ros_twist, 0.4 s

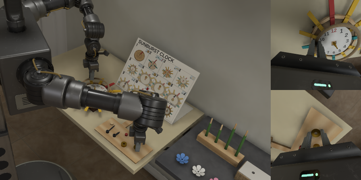R 462 -313 20, 0 0 -100, -42 -91 0, 31. L 411 159 93, -1 0 -100, -11 -99 0, 9. Base. Camera -76 -1122 1138, 40 66 -63, 89 -44 10

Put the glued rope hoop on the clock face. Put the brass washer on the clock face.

right_twist: {linear: {x: 0.000, y: 0.000, z: 0.000}, angular: {x: 0.00, y: 0.00, z: 0.00}}
right_gripper: {position: 0.022}
left_twist: {linear: {x: 0.000, y: -0.004, z: -0.040}, angular: {x: 0.00, y: 0.00, z: 0.00}}
left_gripper: {position: 0.000}
cmd_vel: {linear: {x: 0.000, y: 0.000}, angular: {z: 0.000}}
